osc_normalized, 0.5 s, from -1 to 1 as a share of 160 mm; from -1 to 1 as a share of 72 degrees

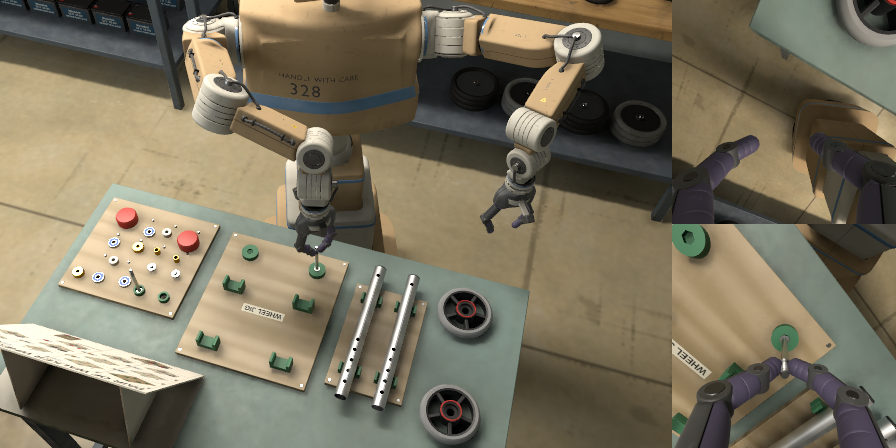R 410 -55 98, 0 0 -100, -42 91 0, 3, tips 0 -9 146, 0 10 147. L 371 384 100, 0 0 -100, 17 -99 0, 45, tips 0 31 146, 0 -30 146. Base. Camera 1251 -82 1344, -59 5 -81, 7 100 1

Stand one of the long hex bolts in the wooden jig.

[0.000, 0.004, -0.010, 0.000, 0.000, 0.000, 0.81, 0.000, -0.069, 0.013, 0.000, 0.084, 0.019, 0.000, 0.000, 0.000, 0.000, 0.000, 0.000, 0.28, 0.000, 0.000, 0.000, 0.000, 0.000, 0.000, 0.000, 0.000, 0.000]
